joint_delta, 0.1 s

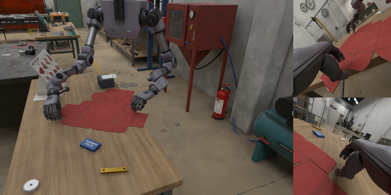R joints 30 0 59 49 -42 -42, 681 -148 809, 28 38 -88, 86 32 41, 40, tips 15 19 124, 23 74 126, 5 75 125, -13 75 122, -34 75 109. L joints -14 22 110 62 -46 -48, 439 244 809, 32 -26 -91, -70 59 -41, 40, tips 15 -19 124, 23 -74 126, 5 -75 125, -13 -74 122, -34 -75 109. Torso joints 480. Base. Camera 1475 632 1447, -85 -27 -45, -31 95 1

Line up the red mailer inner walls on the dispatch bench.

R506501475518512478499t500500500i500500500m500500500r500500500l500500500 L502497492503501492501t500500500i500500500m500500500r500500500l500500500 B500500500
